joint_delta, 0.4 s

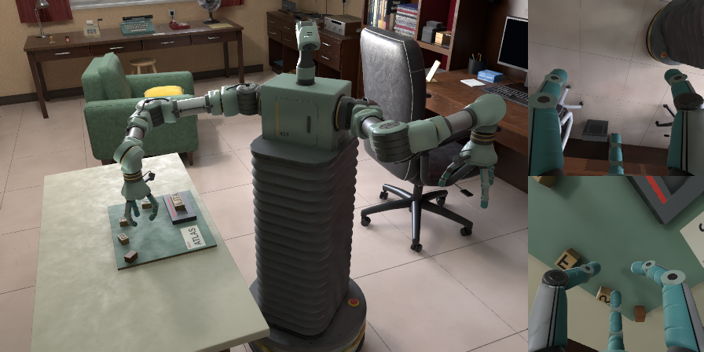R joints 82 59 -90 91 -125 100 117, 502 -394 67, -1 0 -100, 43 90 0, 52, tips 0 -34 147, 29 17 147, -29 17 146. L joints 100 24 72 114 -62 -122 -9, 164 588 250, 0 0 -100, 0 -100 0, 142, tips 0 82 147, 71 -41 147, -71 -41 147. Torso joints 349. Base. Camera 1472 645 927, -77 -44 -47, -48 88 -3

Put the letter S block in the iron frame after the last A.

R491375529220501506592501t500500500i500500500m501500500 L501501499501500499498500 B500500500
